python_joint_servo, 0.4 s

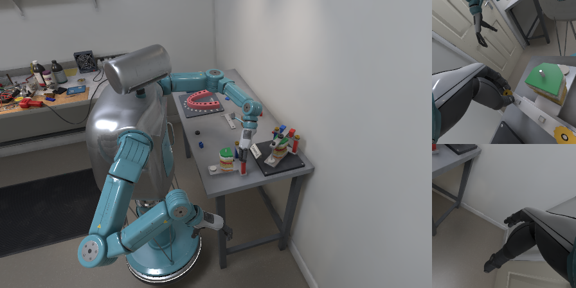R joints -26 47 44 144 58 -86 19, 318 -395 111, -9 0 -100, 100 0 -9, 96, tips 15 -12 123, 21 106 124, 4 106 125. L joints 92 20 -91 82 112 -60 -51, 480 -14 115, 0 0 -100, 26 96 0, 12, tips 19 -34 124, 24 -62 125, 6 -61 124. Torso joints 269. Base. Camera 343 -911 963, 1 76 -65, 100 -5 -4
right.servo_j([-0.460, 0.828, 0.765, 2.511, 1.010, -1.504, 0.325])
right.gripper.move(0.096)
right.move_thumb(0.015, -0.012, 0.123)
right.move_index(0.021, 0.106, 0.124)
right.move_middle(0.004, 0.106, 0.125)
left.servo_j([1.610, 0.343, -1.584, 1.425, 1.961, -1.055, -0.898])
left.gripper.move(0.012)
left.move_thumb(0.019, -0.034, 0.124)
left.move_index(0.024, -0.062, 0.125)
left.move_middle(0.006, -0.061, 0.124)
torso.move(0.269)
base.move(0.000, 0.000, 0.000)

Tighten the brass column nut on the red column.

right.servo_j([-0.461, 0.827, 0.761, 2.508, 1.007, -1.500, 0.323])
left.servo_j([1.598, 0.275, -1.564, 1.301, 2.040, -1.191, -1.134])
left.gripper.move(0.000)
left.move_thumb(0.016, -0.055, 0.116)
left.move_index(0.022, -0.051, 0.121)
left.move_middle(0.006, -0.052, 0.121)
torso.move(0.270)
